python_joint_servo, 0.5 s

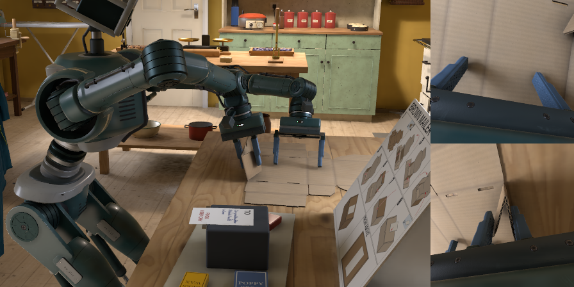R joints 117 23 -114 106 -83 68 -13, 463 -60 42, 25 1 -97, -97 -4 -25, 30. L joints 85 23 -82 65 107 -74 -52, 579 47 18, 0 -50 -87, -100 1 0, 109. Torso joints 248. Base. Camera 645 -1493 500, -18 94 -27, 98 19 1
right.servo_j([2.047, 0.397, -1.998, 1.843, -1.451, 1.187, -0.231])
right.gripper.move(0.030)
left.servo_j([1.489, 0.406, -1.436, 1.131, 1.867, -1.295, -0.913])
left.gripper.move(0.109)
torso.move(0.248)
base.move(0.000, 0.000, 0.000)

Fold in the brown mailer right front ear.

right.servo_j([2.047, 0.379, -1.992, 1.869, -1.459, 1.184, -0.191])
right.gripper.move(0.008)
left.servo_j([1.473, 0.403, -1.448, 1.136, 1.854, -1.284, -0.920])
left.gripper.move(0.110)
